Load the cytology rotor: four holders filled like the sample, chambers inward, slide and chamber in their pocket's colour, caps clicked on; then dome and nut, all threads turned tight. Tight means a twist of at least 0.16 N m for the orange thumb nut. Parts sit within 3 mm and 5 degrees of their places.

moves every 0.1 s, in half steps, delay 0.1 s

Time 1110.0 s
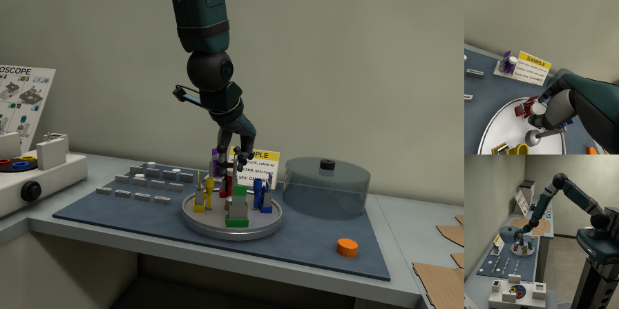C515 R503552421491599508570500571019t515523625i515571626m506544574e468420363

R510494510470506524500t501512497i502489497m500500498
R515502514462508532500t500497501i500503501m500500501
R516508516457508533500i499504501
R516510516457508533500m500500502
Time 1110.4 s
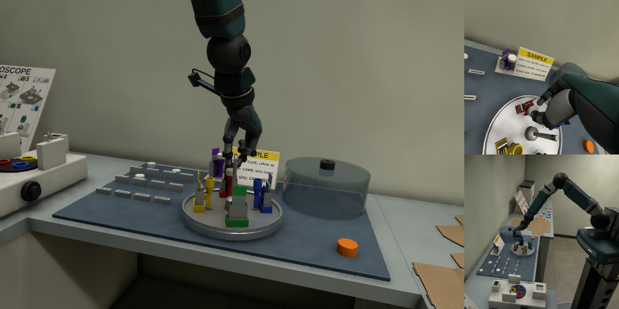C515 R504550422476596490571525566004t516533623i517561623m506543573e469421363

R515512511459508532500
R510514507468506523500
R506516505481504514500
R504516502492502506500
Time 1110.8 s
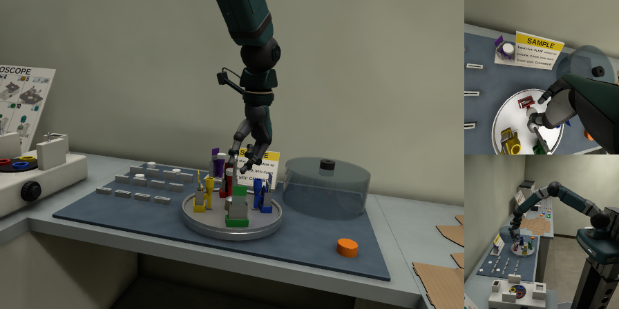C515 R506552424455582466565557551014t515527624i515567625m506543574e474436369

R502514499
R500514500
R501516502
R502518503
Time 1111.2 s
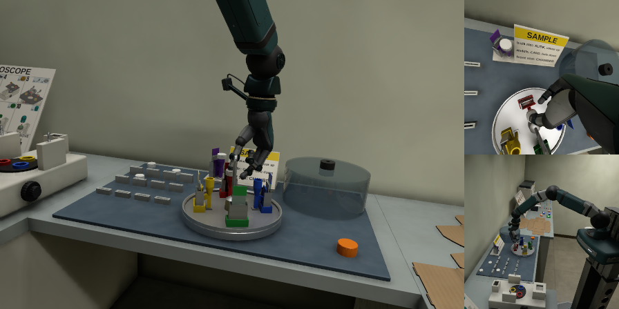C515 R507555424452580464564560548015t515525625i515567625m506543575e475441370

R505520504t501505499
Rt501508499
Rt502512499
Rt502515498
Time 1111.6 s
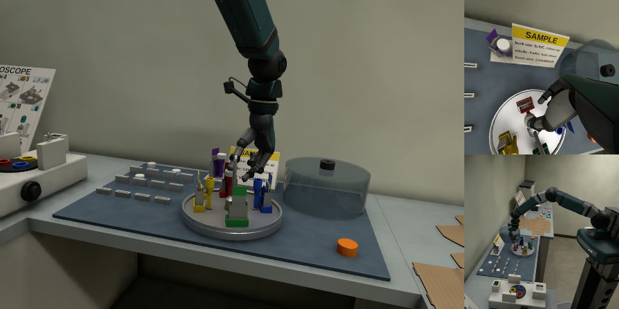C515 R508556425452580464564560548024t514516625i515567625m506543575e475444370

Rt502517498
Rt502518497
R499516498t502519497
R502518503t503519497
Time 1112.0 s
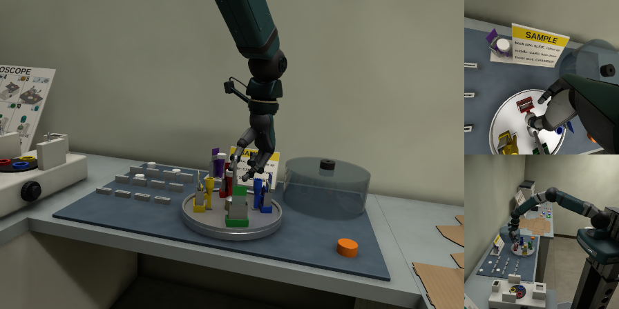C515 R508556425452580463564561548021t514519625i515567625m506543575e475444370

R505520504t503520497
R502520503t503522496
Rt504524496
Rt504526495
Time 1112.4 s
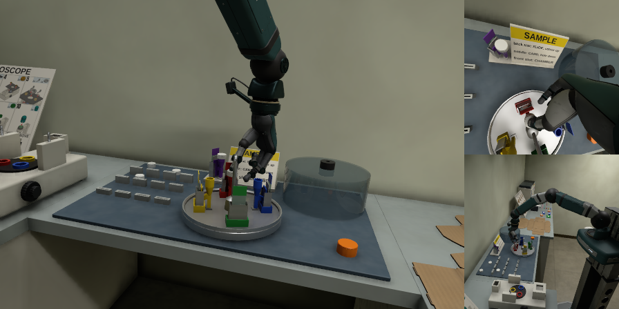C515 R509557426452579463563561548022t514518625i515567625m506543575e476446371

Rt505528494
R495510496t505526494i500503500
R489490491t505526494
R480464497503496498500t505525494
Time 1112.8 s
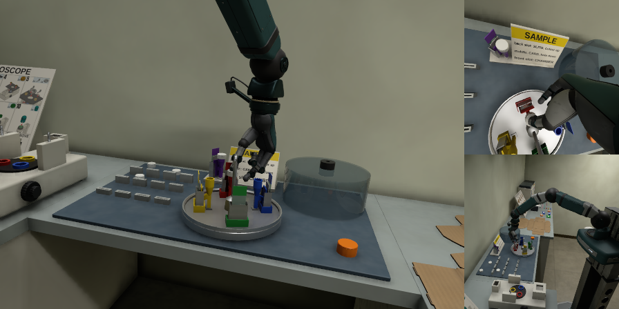C515 R508556425452579463563561548018t514523625i515568625m506543575e476445371

R476436515508490494500
R464428536513482491500t501499500
R443452558518472487500t498484504
R428480574523464484500t497481504
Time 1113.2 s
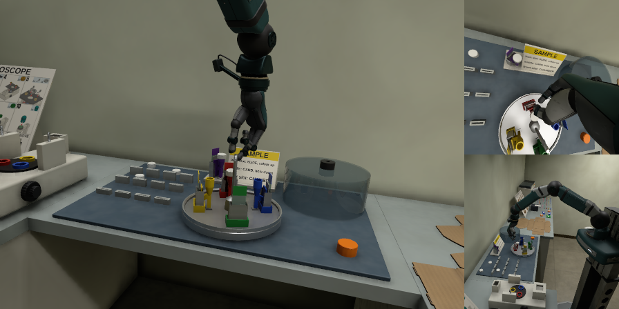C515 R502544430459584464561554558000t518541620i515570625m506543575e471433369

R422494583526458481500t497485503
R422496583528454480500
R420498580528454477500
R420498580530454476500
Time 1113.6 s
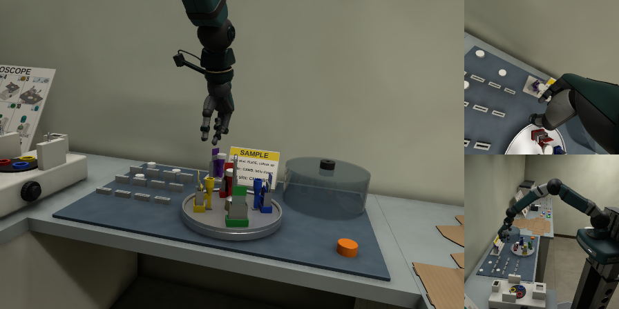C515 R487543447482594472544533583018t515524624i515570625m506543575e460428373

R420500580530456476500
R423510578528460477500
R428532571525464480500
R442560557521472485500
